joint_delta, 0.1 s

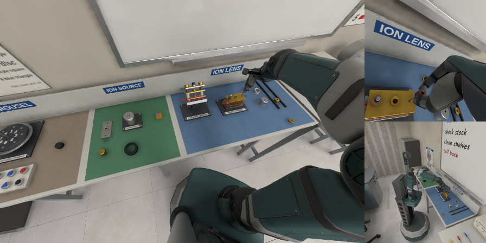R joints -8 0 113 30 7, 547 85 123, -1 7 -100, 100 3 0, 4, tips 16 32 124, 16 57 125, 7 44 63. Torso joints 460. Base. Head 23 58. Camera 4 200 547, 49 20 -85, 38 -92 0

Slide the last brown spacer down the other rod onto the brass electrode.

R500504509487500496t500511497i502490496m500500500 B500500500
